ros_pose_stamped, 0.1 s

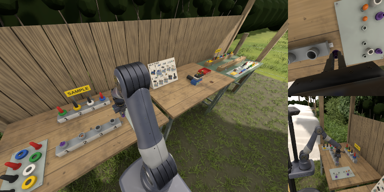R 497 -9 960, 0 -1 -100, 6 -100 1, 14. Base. Camera 11 108 1579, 62 -41 -67, -55 -84 0
pose: {position: {x: 0.4967, y: -0.0089, z: 0.9602}, orientation: {x: 1.000, y: 0.028, z: -0.002, w: 0.003}}
gripper: {position: 0.0137}
base: {forward: 0.0000, left: 0.0000, turn_left: 0.000}

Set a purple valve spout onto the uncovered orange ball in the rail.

pose: {position: {x: 0.4990, y: 0.0429, z: 0.9661}, orientation: {x: 1.000, y: 0.023, z: -0.001, w: 0.001}}
gripper: {position: 0.0084}
base: {forward: -0.0001, left: -0.0001, turn_left: 0.000}
